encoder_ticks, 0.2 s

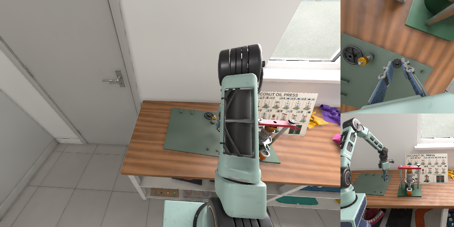R joints 0 48 -24 95 27 43 23, 539 -156 74, 0 0 -100, -86 -51 0, 27. Torso joints 399. Base. Camera 1 140 738, 70 4 -71, 6 -100 0
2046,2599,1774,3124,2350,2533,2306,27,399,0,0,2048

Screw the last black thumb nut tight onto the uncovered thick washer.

2069,2553,1793,3121,2302,2570,2200,19,399,0,0,2048
